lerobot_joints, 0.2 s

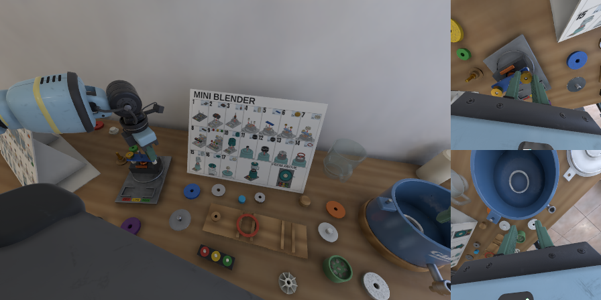R joints 124 65 -90 112 -86 93 77, 463 -336 215, 1 1 -100, -50 -87 -1, 38. L joints 119 72 -102 109 -93 79 -167, 453 403 110, -1 0 -100, -41 -91 0, 23. Torso joints 392. Base. Head 22 48. Camera 192 29 554, 62 25 -74, 37 -93 0
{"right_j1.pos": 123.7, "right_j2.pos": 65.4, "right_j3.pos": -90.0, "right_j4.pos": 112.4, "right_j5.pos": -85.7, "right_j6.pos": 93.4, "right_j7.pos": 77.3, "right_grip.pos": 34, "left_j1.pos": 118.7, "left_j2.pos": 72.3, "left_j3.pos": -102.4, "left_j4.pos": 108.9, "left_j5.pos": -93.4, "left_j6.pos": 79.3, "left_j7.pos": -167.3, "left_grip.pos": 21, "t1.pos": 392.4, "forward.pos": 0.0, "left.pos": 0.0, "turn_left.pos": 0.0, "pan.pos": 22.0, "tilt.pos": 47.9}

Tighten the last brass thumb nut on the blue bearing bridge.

{"right_j1.pos": 123.7, "right_j2.pos": 65.4, "right_j3.pos": -90.0, "right_j4.pos": 112.4, "right_j5.pos": -85.7, "right_j6.pos": 93.4, "right_j7.pos": 77.3, "right_grip.pos": 34, "left_j1.pos": 118.7, "left_j2.pos": 72.5, "left_j3.pos": -102.2, "left_j4.pos": 108.7, "left_j5.pos": -93.0, "left_j6.pos": 79.0, "left_j7.pos": -167.3, "left_grip.pos": 30, "t1.pos": 392.5, "forward.pos": 0.0, "left.pos": 0.1, "turn_left.pos": 0.0, "pan.pos": 22.0, "tilt.pos": 47.9}
